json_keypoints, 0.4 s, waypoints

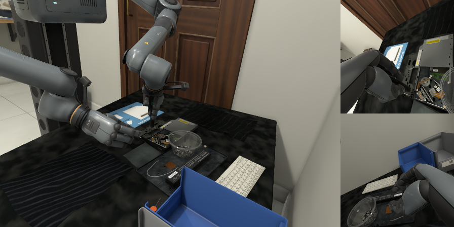R 515 -104 642, 30 81 -50, 94 -34 1, 8, tips 17 29 123, 25 64 125, 6 44 75, -13 40 67. L 454 56 624, -7 -1 -100, 70 -71 -4, 8, tips 16 -34 123, 24 -58 124, 6 -59 124, -14 -43 56. Base. Camera 883 -468 960, -50 74 -44, 81 59 7
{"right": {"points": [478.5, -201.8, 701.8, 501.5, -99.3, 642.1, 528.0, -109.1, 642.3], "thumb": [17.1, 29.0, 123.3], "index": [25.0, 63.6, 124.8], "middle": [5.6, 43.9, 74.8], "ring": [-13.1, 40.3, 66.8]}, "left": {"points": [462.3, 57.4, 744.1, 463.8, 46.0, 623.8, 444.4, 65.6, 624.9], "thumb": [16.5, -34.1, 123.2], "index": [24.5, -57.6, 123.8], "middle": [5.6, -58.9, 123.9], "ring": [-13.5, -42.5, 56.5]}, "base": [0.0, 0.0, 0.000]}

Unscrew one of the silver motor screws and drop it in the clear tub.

{"right": {"points": [478.6, -201.9, 701.8, 501.4, -99.3, 642.1, 528.1, -109.1, 642.3], "thumb": [16.9, 29.3, 123.4], "index": [25.0, 63.2, 124.7], "middle": [5.6, 43.9, 74.4], "ring": [-13.2, 40.1, 66.5]}, "left": {"points": [463.4, 57.0, 736.2, 461.2, 48.6, 616.1, 447.1, 62.8, 617.0], "thumb": [22.0, -69.1, 106.2], "index": [22.5, -37.8, 114.1], "middle": [5.6, -40.0, 113.8], "ring": [-13.4, -42.4, 56.6]}}
